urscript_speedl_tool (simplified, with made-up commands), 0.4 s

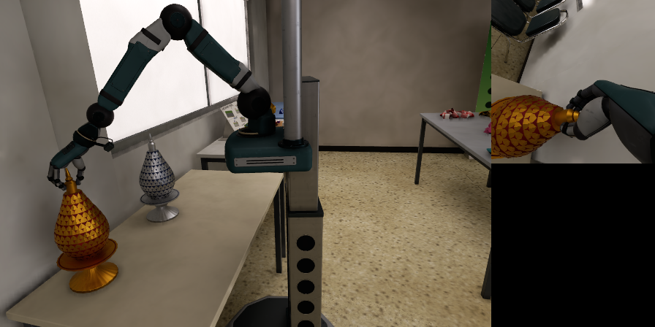R -566 323 888, -21 95 24, -78 -1 -63, 25, tips 16 27 124, 23 67 125, 6 67 125. Base. Camera 677, -2 31 95, 100 6 0

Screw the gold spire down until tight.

speedl(in_tool([0.002, 0.000, 0.000, -0.03, -0.04, -0.03]), a=5)
rq_move(231)
set_thumb([0.004, 0.024, -0.015])
set_index([-0.001, -0.016, -0.007])
set_middle([-0.002, -0.013, -0.007])
set_base([0.000, 0.000, 0.000])
